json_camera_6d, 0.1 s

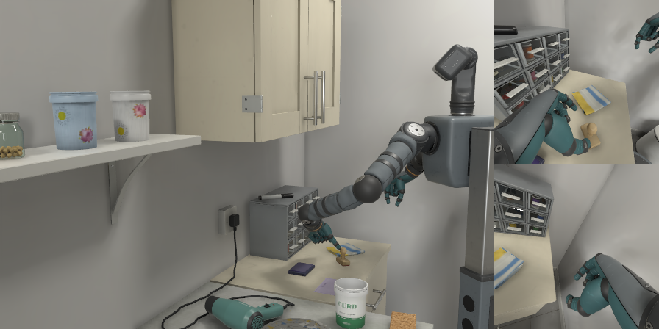R 574 147 1979, -14 99 7, -47 -13 88, 20, tips 15 23 124, 15 71 126, 6 43 75, -10 40 66, -21 39 60. L 306 278 1781, 62 74 25, 20 16 -97, 40, tips 15 -9 124, 15 -84 125, 6 -43 74, -10 -40 66, -22 -39 59. Camera 621, -1 -99 -15
{"right": {"position": [0.574, 0.147, 1.979], "rotation": [-0.873, -0.096, -0.478, -0.465, -0.126, 0.876], "gripper": 0.020, "thumb": [0.015, 0.023, 0.124], "index": [0.015, 0.071, 0.126], "middle": [0.006, 0.043, 0.075], "ring": [-0.010, 0.040, 0.066], "little": [-0.021, 0.039, 0.060]}, "left": {"position": [0.306, 0.278, 1.781], "rotation": [0.757, -0.652, 0.054, 0.205, 0.158, -0.966], "gripper": 0.040, "thumb": [0.015, -0.009, 0.124], "index": [0.015, -0.084, 0.125], "middle": [0.006, -0.043, 0.074], "ring": [-0.010, -0.040, 0.066], "little": [-0.022, -0.039, 0.059]}}

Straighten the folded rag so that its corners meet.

{"right": {"position": [0.574, 0.147, 1.979], "rotation": [-0.873, -0.096, -0.477, -0.465, -0.127, 0.876], "gripper": 0.020, "thumb": [0.015, 0.023, 0.124], "index": [0.015, 0.071, 0.125], "middle": [0.006, 0.044, 0.075], "ring": [-0.010, 0.040, 0.066], "little": [-0.021, 0.039, 0.059]}, "left": {"position": [0.305, 0.272, 1.799], "rotation": [0.838, -0.546, -0.011, 0.106, 0.182, -0.977], "gripper": 0.040, "thumb": [0.014, -0.009, 0.124], "index": [0.015, -0.085, 0.125], "middle": [0.006, -0.043, 0.074], "ring": [-0.010, -0.040, 0.066], "little": [-0.021, -0.039, 0.059]}}
